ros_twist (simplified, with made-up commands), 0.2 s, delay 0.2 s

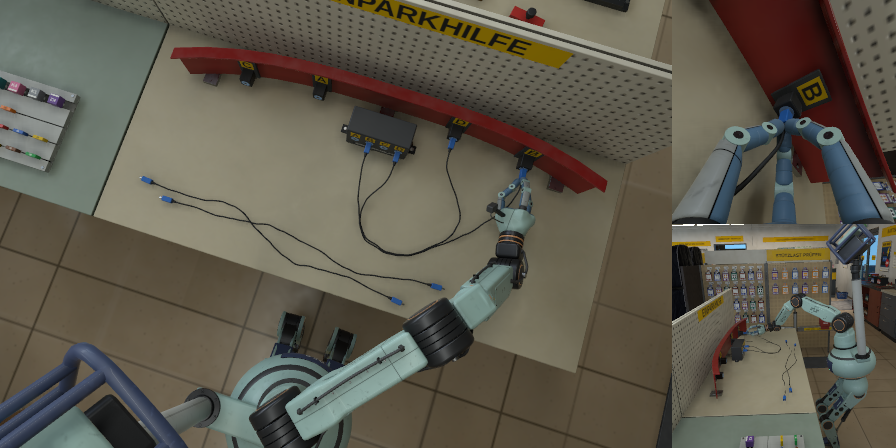R 672 -396 53, 98 0 -21, 11 -87 48, 2, tips 0 -9 147, 8 5 147, -8 5 147. Base. Camera 275 -8 1193, 13 4 -99, 30 -95 0

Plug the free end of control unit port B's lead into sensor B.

twist: {linear: {x: 0.024, y: 0.003, z: -0.002}, angular: {x: 0.00, y: 0.00, z: 0.00}}
gripper: {position: 0.009}
thumb: {thumb_x: 0.000, thumb_y: 0.000, thumb_z: 0.000}
index: {index_x: 0.000, index_y: 0.000, index_z: 0.000}
middle: {middle_x: 0.000, middle_y: 0.000, middle_z: 0.000}
cmd_vel: {linear: {x: 0.000, y: 0.000}, angular: {z: 0.00}}
